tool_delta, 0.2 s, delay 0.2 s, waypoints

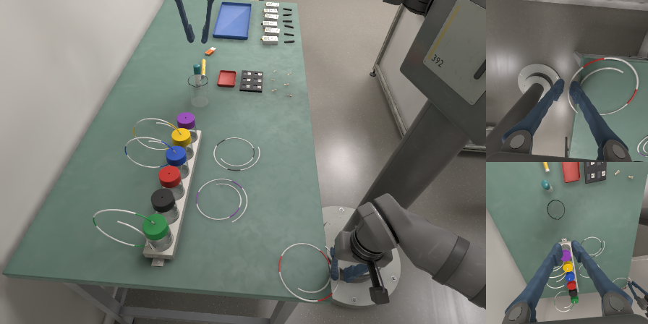R -112 397 780, 0 100 0, 100 0 -7, 20. L 256 684 232, 0 100 0, -99 0 17, 13. Camera 1490, 3 77 64, 100 -3 0

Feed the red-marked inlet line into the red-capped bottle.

R500501500500500500500 L500500500500500501487
